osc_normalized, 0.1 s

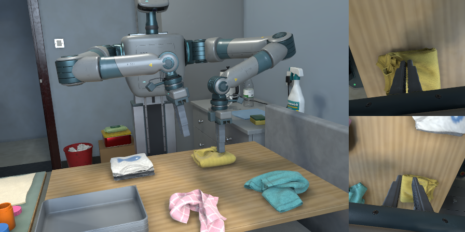R 580 15 154, -1 18 -98, -100 -5 0, 26. L 501 181 42, 1 1 -100, 100 5 1, 5. Base. Camera 1679 -246 478, -95 20 -23, 21 98 -5

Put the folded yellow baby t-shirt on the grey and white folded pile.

[0.000, 0.000, 0.000, 0.000, 0.000, 0.000, 0.59, -0.048, 0.004, -0.024, 0.000, 0.000, 0.000, 0.88, 0.000, 0.000, 0.000]
